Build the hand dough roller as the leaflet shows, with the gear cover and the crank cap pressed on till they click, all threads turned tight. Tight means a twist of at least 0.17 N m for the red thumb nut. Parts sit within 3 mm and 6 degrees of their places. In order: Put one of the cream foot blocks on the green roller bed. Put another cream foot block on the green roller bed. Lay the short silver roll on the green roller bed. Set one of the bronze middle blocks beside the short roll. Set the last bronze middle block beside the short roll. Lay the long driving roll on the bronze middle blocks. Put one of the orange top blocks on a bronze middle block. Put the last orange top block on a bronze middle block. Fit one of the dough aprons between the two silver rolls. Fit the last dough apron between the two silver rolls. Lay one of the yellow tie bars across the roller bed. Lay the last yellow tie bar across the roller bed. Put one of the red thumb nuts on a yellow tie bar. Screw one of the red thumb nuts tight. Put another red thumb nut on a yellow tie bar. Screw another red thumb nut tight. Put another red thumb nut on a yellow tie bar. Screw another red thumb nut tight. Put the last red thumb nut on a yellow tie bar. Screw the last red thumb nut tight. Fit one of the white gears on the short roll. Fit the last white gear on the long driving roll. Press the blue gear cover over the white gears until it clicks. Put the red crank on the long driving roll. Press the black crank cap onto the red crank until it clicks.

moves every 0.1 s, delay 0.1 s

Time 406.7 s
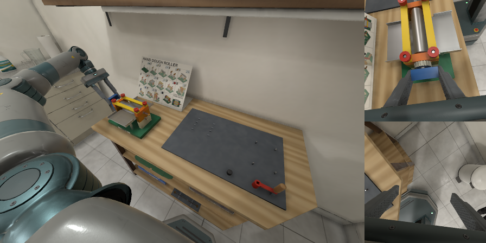C544 R633596250500600500529500404128e651558172 L393608402546586480452505412057e362556331 E529544

L505500497501500510500
L505500496502500509500
L506500496502500509500
L506501497501500507500
L505502498
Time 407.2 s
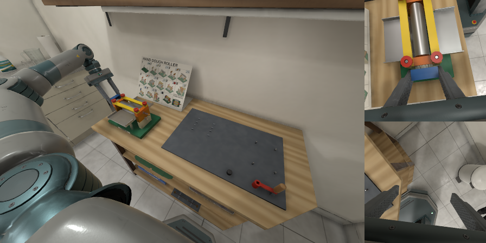C544 R633596250500600500529500404128e651558172 L396609402534593483452501412057e361555330 E529544

hold
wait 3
L502499498499500499500
L503499497499500498500
L503503497
L503506497
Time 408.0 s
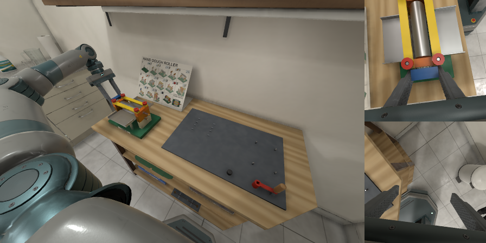C544 R633596250500600500529500404128e651558172 L397610402532593482452500413057e361555330 E529544

L503509497
L503510497498500498500
L503511498
hold
hold
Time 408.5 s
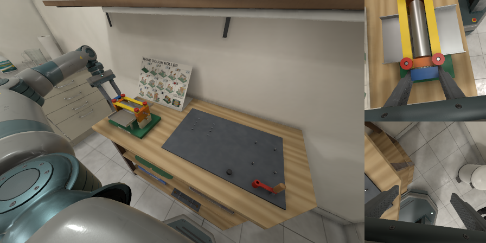C544 R633596251500600500529500404128e651558173 L396611402532593483451500413057e361556331 E529544

L503506497
L503502497
L503498497
L503495497
L503494497
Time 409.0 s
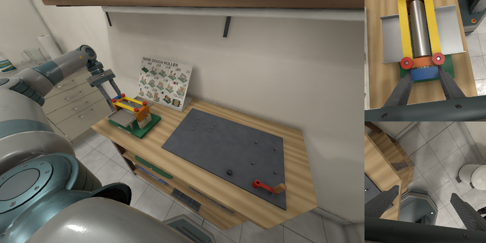C544 R633596251500600500529500404128e651558173 L397610402533593482452500413057e362555330 E529544

hold
hold
hold
R508503490499504498460 L504494497499500499513
R517506480497511495460 L503493497
